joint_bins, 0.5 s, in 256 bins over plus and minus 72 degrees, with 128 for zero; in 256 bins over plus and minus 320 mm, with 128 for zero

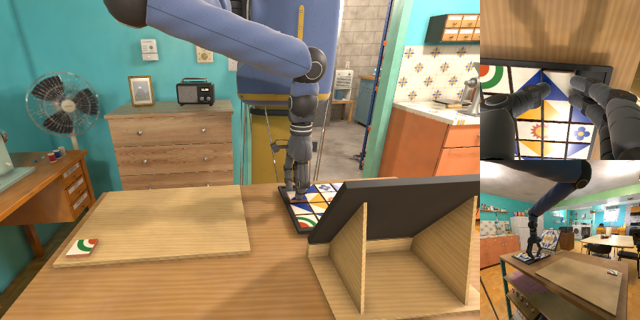R joints 90 13 -113 120 -70 -12 1, 519 55 905, 1 1 -100, -97 -24 -1, 28, tips 0 -26 176, 15 24 178, -15 24 178. Torso joints 819. Camera 1231 0 1296, -91 -15 -39, -16 99 -2

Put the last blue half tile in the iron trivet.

128 127 124 127 132 127 127 22 128 128 128 128 128 128 128 128 128 129
